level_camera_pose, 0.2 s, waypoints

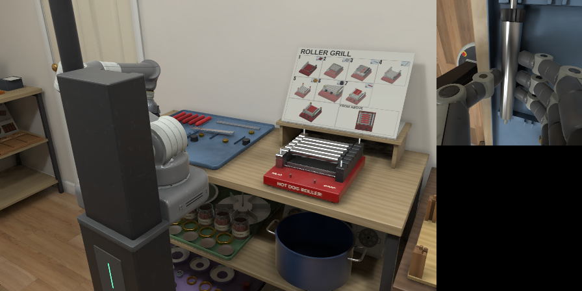R -338 582 1471, -15 96 -22, 53 27 80, 18, tips 0 -22 175, 30 20 178, 0 20 178, -30 19 178. Base. Camera 620, -2 39 92, 100 5 0
R415646618485596478553527580018t500500500i500500500m500500500r500500500 B500500500

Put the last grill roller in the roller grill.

R417641617484596478555527579003t500523490i500487496m500488496r500487496
